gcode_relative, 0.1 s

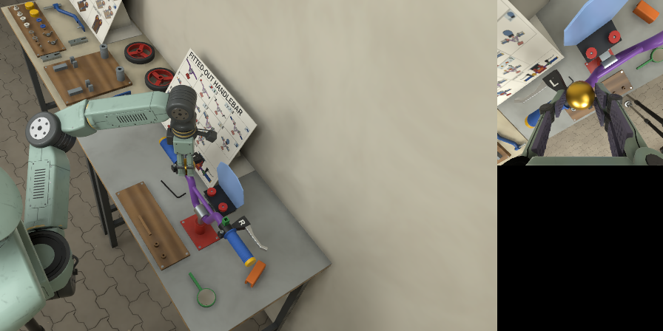R 670 126 250, 9 -1 -100, -56 -83 -4, 49. Base. Camera 257 -554 1263, 44 45 -78, 82 -56 14

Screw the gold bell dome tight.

G91 G1 X0.0 Y-0.3 Z0.9 A1.1 B0.2 C-12.5 S45.6
